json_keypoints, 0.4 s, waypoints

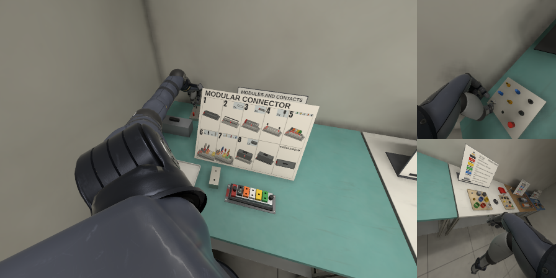R 408 -364 337, 0 0 -100, 100 0 0, 96, tips 15 -12 123, 21 106 124, 4 106 125, -13 107 122, -28 104 102. L 437 769 56, 0 0 -100, -87 -49 0, 6, tips 15 -32 124, 15 -62 126, 7 -43 74, -10 -40 66, -21 -39 59. Base. Head 59 49. Camera 90 67 648, 34 56 -75, 85 -52 0
{"right": {"points": [407.6, -364.3, 457.0, 349.7, -364.2, 336.9, 465.7, -364.2, 337.0], "thumb": [14.9, -12.0, 123.1], "index": [21.1, 105.6, 124.2], "middle": [3.9, 106.2, 125.3], "ring": [-12.5, 106.7, 121.6], "little": [-28.2, 104.4, 102.2]}, "left": {"points": [437.4, 769.7, 175.5, 425.8, 763.0, 55.6, 448.3, 775.7, 55.4], "thumb": [15.1, -31.9, 123.9], "index": [15.3, -61.9, 125.6], "middle": [6.7, -43.5, 73.9], "ring": [-10.0, -40.1, 65.7], "little": [-21.3, -38.7, 59.3]}, "base": [0.0, 0.0, 0.000], "head": [1.025, 0.852]}

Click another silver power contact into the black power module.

{"right": {"points": [407.7, -364.1, 457.0, 349.9, -364.1, 336.9, 465.9, -364.1, 337.1]}, "left": {"points": [438.0, 769.9, 158.1, 426.5, 763.2, 38.1, 449.0, 776.0, 38.0], "thumb": [15.2, -32.1, 123.9], "index": [15.0, -61.7, 125.5], "middle": [6.6, -43.6, 73.9], "ring": [-10.0, -40.1, 65.5], "little": [-20.6, -38.9, 58.4]}, "base": [0.2, 0.0, 0.000]}
